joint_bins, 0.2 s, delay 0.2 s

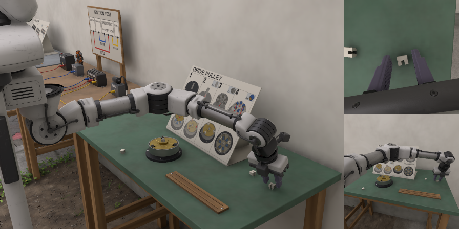R joints 0 94 99 70 -73 -83 88, 849 -318 25, 38 15 -91, 36 -93 -1, 34. Torso joints 628. Base. Camera 104 -1110 676, 42 83 -37, 89 -46 -4

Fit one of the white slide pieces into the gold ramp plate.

128 128 128 129 128 129 129 16 128 128 128 128
